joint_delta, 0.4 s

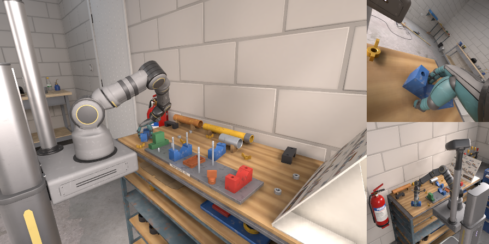R joints 21 61 51 95 -7 55 -106, 392 216 25, -3 4 -100, -62 78 5, 51, tips 12 7 104, 17 71 105, 4 71 106. Torso joints 575. Base. Camera -130 -712 411, 63 72 -28, 75 -66 -4

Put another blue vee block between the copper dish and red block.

R500502500499500500499468t500515500i500491500m500494499
